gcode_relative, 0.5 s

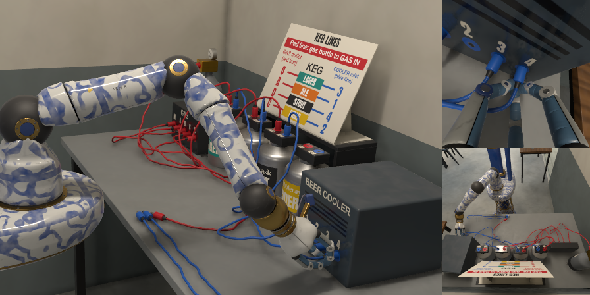R 645 -310 816, 73 -6 -68, -11 -99 -3, 0, tips 0 -9 146, 1 8 143, -4 0 146. Base. Camera -122 -1206 1478, 45 83 -33, 89 -46 6

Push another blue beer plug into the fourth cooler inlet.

G91 G1 X-10.0 Y0.5 Z-0.2
M100 (base) 0.3 0.1 0.0
